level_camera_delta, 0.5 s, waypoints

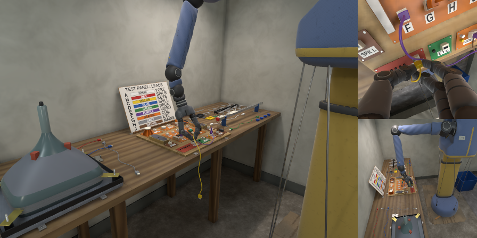R 78 448 1148, 33 92 -19, 89 -24 38, 0, tips 0 -12 175, 15 19 179, -15 -3 173. Base. Camera 1232, 0 29 96, 100 0 0

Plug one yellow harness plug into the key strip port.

R500506499t500523487i500475489m500492496 B500500500
